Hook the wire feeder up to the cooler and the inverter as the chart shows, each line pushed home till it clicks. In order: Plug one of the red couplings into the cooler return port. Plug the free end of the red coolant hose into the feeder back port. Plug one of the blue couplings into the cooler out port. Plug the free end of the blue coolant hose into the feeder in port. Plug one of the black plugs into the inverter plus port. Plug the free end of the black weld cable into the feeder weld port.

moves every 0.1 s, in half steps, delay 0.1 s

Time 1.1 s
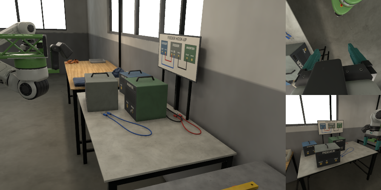C518 R323571606498600501406499467094e281550545

hold
R500496500
R500486500e500488500
R500474500e500474500
R500462500e500462500
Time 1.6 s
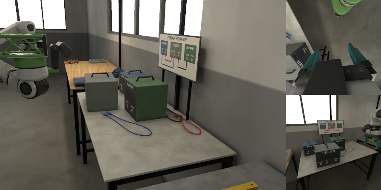C518 R323569606498600501406499467094e281549546

R500454500e501456502
R500448500e501452502
R500450500e501454502
R500454500e500456500
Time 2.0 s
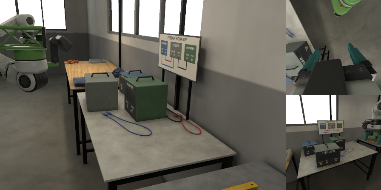C518 R323559606498600501406499467094e281540546

R500458500e500458500
R500458500e500458500
R500458500e500458500
R502458499e500458500
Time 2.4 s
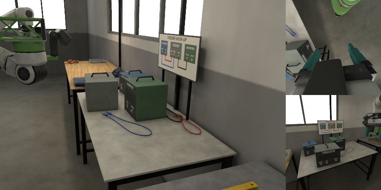C518 R323549606498600501406499467094e281530546

R502458499e500458500
R500456500e500458500
R500458500e500460500
R500462500e499462498
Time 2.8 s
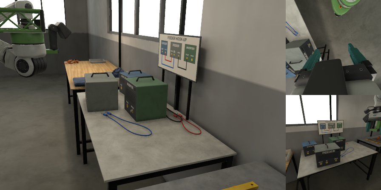C518 R323540606498600501406499467094e282521546

R499462498e499462498
R499460498e499460498
R500466500e499462498
R500478500e497470499
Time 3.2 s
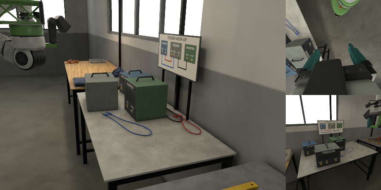C518 R323532606498600501406499467094e281512546

R500490500
hold
hold
hold
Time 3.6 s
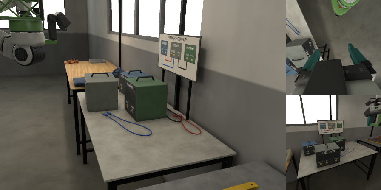C518 R323530606498600501406499467094e281509545

hold
hold
B503498500
B508496500
B513493499
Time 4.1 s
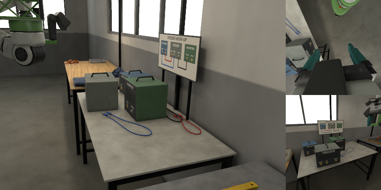C518 R323530606499600501406499467094e282509545

B519489499
B524486500
B529483499
B534481498
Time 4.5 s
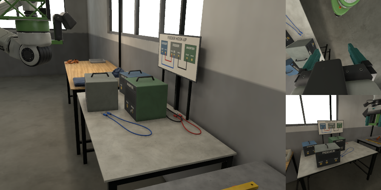C518 R333530605498600501406499467094e291509544

B538479499
B540477499
B543475498
B545474498
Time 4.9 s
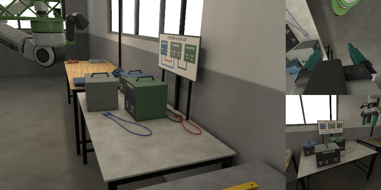C518 R352530602498600501405499467094e310509542

B545474498
B546474498
B545475499
B543475499
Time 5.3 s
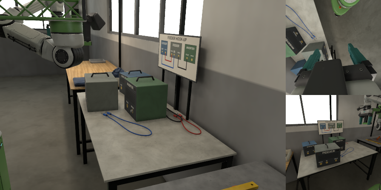C518 R376530598498600501405499468094e334509538

B541476498
B538479498
B535481499
B530483499
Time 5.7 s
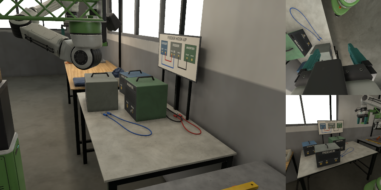C518 R398530595498600501405499468094e355509535

B525485499
B520488500
B514492500
B508496499
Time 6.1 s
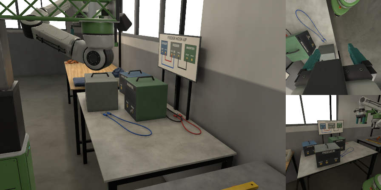C518 R411530593498600501405499469094e368509533

hold
hold
hold
hold
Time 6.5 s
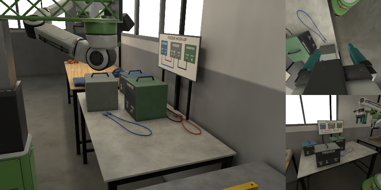C518 R413530592498600501405499469094e370509533

R508512509499492498493e503490498
R520526520500484496479e506482498
R531540530499476491500e506496513
R538550537500470488465e504516528
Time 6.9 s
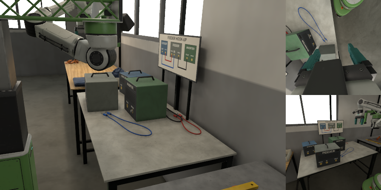C518 R416534595501600500408501461094e371507533

R541558545501466487500e502530537
R544558546501466487460e502532537
R544558546501466487467e504530536
R545560547504464488465e505530533
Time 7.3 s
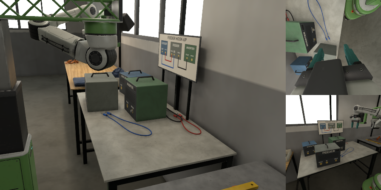C518 R425546605510600501421508440064e372512540

R544560546504464488500e505530530
R543560544504464488477
R542562542504464488500
R538562540505464490494
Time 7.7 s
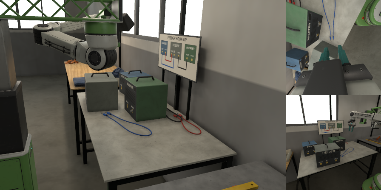C518 R435560614517598507441516421028e373518547

R538564537505464490500e503534519
R539564534505464490500e505530518
R537564531506464491500e504532517
R536566529506464491500e504534517
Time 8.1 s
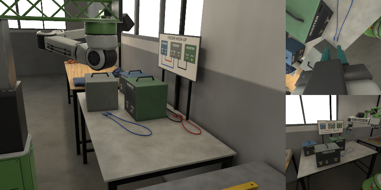C518 R443574622522596515466522409026e375526552

R534568523506464491500e506536517
R534568519505464492500e509530518
R531568511503464491500e506532513
R531568504503464491500e507534515
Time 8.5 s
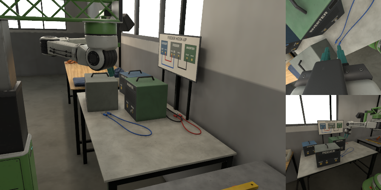C518 R451589627522594525493527404026e376533556

R530570495502464492500e507532515
R531570485499464491500
R533566474496464491500
R537562464495464492500
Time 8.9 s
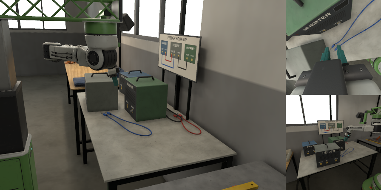C518 R457604625521593531521526406026e378541559

R541560452492464491500
R544554443491464489500
R551546439490466488500
R559542436489466486500e519546514
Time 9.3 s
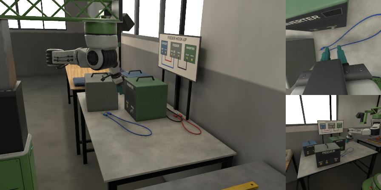C518 R466616614519593530547518414026e380550561

R567536435490466485500
R576530437490468485500
R582526442490468485500
R587522451493466485500
